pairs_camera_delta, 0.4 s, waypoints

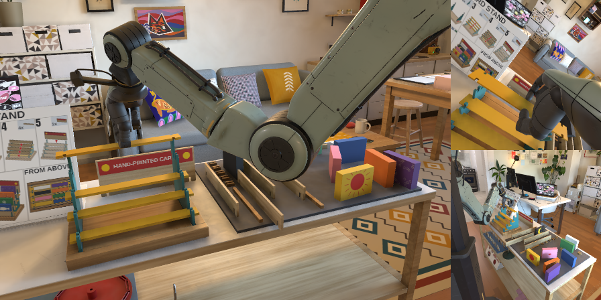R -239 -10 825, 2 95 32, -37 -29 88, 13, tips 23 33 129, 23 77 131, 8 54 76, -13 51 67. Base. Camera 469, -4 -94 -35

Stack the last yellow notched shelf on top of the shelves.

position x=+3 y=+8 z=+7 grip=-13 thumb thumb_x=+1 thumb_y=+11 thumb_z=-5 index index_x=+2 index_y=-12 index_z=-5 middle middle_x=+0 middle_y=+0 middle_z=+0 ring ring_x=+0 ring_y=-1 ring_z=+1 | base forward=+1 left=+0 turn_left=+0.0
